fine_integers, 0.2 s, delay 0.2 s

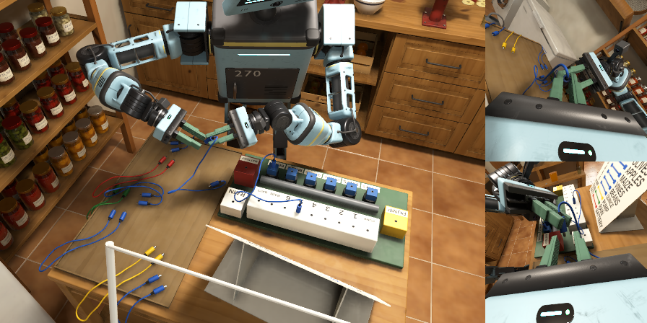R 488 -197 224, 29 86 -42, 95 -32 1, 29. L 497 -160 241, 34 -93 -14, -73 -36 58, 12. Base. Camera 1311 -75 1023, -68 0 -73, 0 100 1
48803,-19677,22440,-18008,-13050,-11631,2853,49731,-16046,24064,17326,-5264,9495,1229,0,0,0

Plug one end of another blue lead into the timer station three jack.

47362,-24453,22162,-18532,-14485,-10415,2853,52427,-9774,24820,18134,-6720,9651,0,-1,-4,-3
